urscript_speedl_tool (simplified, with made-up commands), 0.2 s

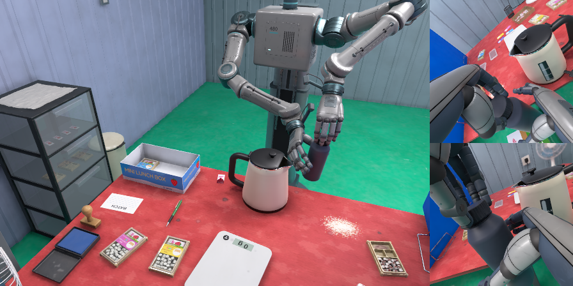R 328 580 826, 62 47 -63, -69 -4 -72, 93, tips 15 -16 119, 22 102 119, 4 104 123, -13 105 120, -28 101 99. L 324 494 832, -1 100 0, 33 1 95, 32, tips 0 -20 120, 23 -63 122, 5 -73 124, -14 -69 120, -28 -65 108. Camera 677, -1 52 85, 100 2 0

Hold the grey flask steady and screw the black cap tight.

right: speedl(in_tool([-0.004, 0.000, -0.010, 0.00, 0.00, 0.00]), a=5)
right: rq_move(0)
right: set_thumb([-0.001, 0.023, 0.007])
right: set_index([0.000, 0.006, 0.001])
right: set_middle([0.000, 0.000, 0.000])
right: set_ring([0.000, 0.000, 0.000])
right: set_little([0.000, 0.000, 0.000])
left: speedl(in_tool([0.000, 0.000, 0.000, 0.00, 0.00, 0.00]), a=5)
left: rq_move(205)
left: set_thumb([0.010, -0.001, -0.003])
left: set_index([0.000, 0.000, 0.000])
left: set_middle([0.000, 0.000, 0.000])
left: set_ring([0.000, 0.000, 0.000])
left: set_little([0.000, 0.000, 0.000])
